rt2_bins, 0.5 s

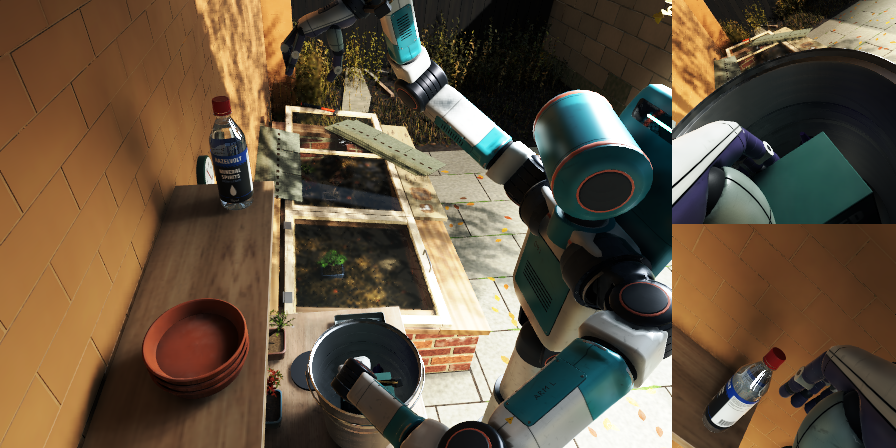R 509 -264 899, 20 0 -98, 98 0 20, 67, tips 15 7 122, 21 89 123, 4 88 123, -13 89 119, -27 88 105. L 409 8 208, -17 5 -98, 0 100 5, 60, tips 15 -9 123, 21 -84 123, 4 -84 123, -13 -84 120, -28 -91 104. Camera 533 610 1205, -6 -78 -62, -100 9 0

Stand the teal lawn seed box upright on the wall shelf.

0 125 127 120 128 128 130 73 128 128 128 128 128 128 128 128 128 128 128 128 128 127 129 128 128 221 128 128 128 132 128 128 128 128 128 128 128 128 128 128 128 128 128 130 129
